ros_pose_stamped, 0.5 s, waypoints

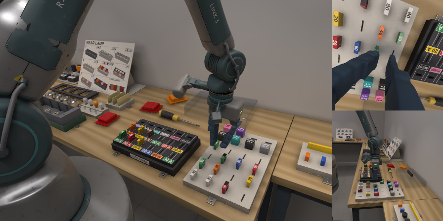R 384 -300 75, 3 7 -100, 37 93 8, 18. Base. Camera -175 -318 504, 84 24 -49, 23 -97 -9
pose: {position: {x: 0.3840, y: -0.3000, z: 0.0753}, orientation: {x: 0.188, y: 0.981, z: 0.039, w: 0.006}}
gripper: {position: 0.0184}
base: {forward: 0.0000, left: 0.0000, turn_left: 0.000}

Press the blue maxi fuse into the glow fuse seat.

pose: {position: {x: 0.3651, y: -0.3612, z: 0.0317}, orientation: {x: 0.188, y: 0.982, z: 0.033, w: 0.005}}
